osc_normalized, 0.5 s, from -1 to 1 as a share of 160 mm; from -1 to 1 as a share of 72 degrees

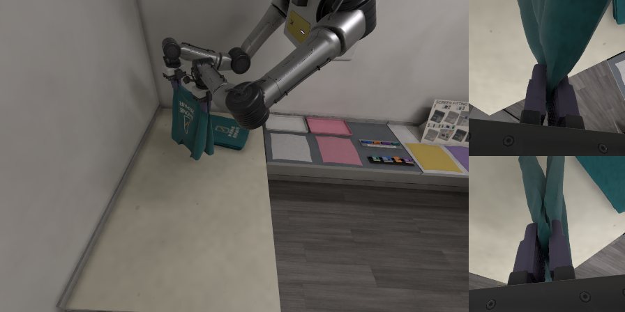R 580 -129 414, -1 0 -100, -81 -58 0, 9. L 446 62 414, 0 0 -100, -81 -59 0, 7. Base. Camera 459 852 935, -14 -68 -72, -99 13 7

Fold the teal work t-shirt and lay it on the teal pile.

[0.000, 0.000, 0.000, 0.000, 0.000, 0.000, 0.91, 0.000, 0.000, 0.000, 0.000, 0.000, 0.000, 0.88, 0.000, 0.000, -0.190]
